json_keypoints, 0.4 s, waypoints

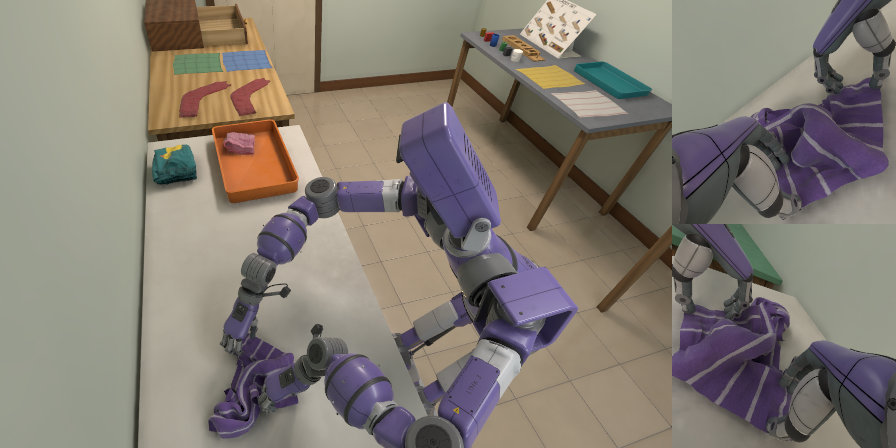R 630 -59 25, 0 0 -100, 71 71 0, 40, tips 15 19 124, 21 74 126, 4 74 125, -13 75 121. L 559 104 24, 0 0 -100, -100 -1 0, 42, tips 15 -18 125, 21 -75 125, 4 -75 125, -12 -76 122. Base. Camera 587 507 1034, -22 -67 -71, -96 27 5
{"right": {"points": [629.9, -59.3, 144.7, 608.6, -80.2, 24.7, 650.7, -38.0, 24.7], "thumb": [15.2, 19.4, 124.3], "index": [21.1, 74.1, 125.6], "middle": [4.2, 73.9, 125.2], "ring": [-12.9, 74.5, 121.3]}, "left": {"points": [559.4, 104.2, 144.1, 528.0, 103.9, 24.2, 590.0, 104.7, 24.0], "thumb": [14.9, -18.0, 124.8], "index": [21.2, -75.0, 125.3], "middle": [3.9, -74.9, 125.3], "ring": [-12.2, -75.7, 121.9]}, "base": [0.0, 0.0, 0.000]}

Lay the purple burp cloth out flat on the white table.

{"right": {"points": [629.8, -59.2, 139.6, 608.7, -80.2, 19.5, 651.0, -37.8, 19.6], "thumb": [14.9, 19.5, 123.5], "index": [21.1, 73.5, 125.6], "middle": [4.1, 73.9, 125.2], "ring": [-12.9, 74.4, 121.3]}, "left": {"points": [558.6, 104.4, 135.0, 527.4, 104.1, 15.1, 589.2, 104.9, 14.9], "thumb": [14.8, -18.1, 124.8], "index": [21.2, -74.9, 125.3], "middle": [3.8, -74.9, 125.3], "ring": [-12.2, -75.6, 121.9]}, "base": [0.0, -0.1, 0.000]}
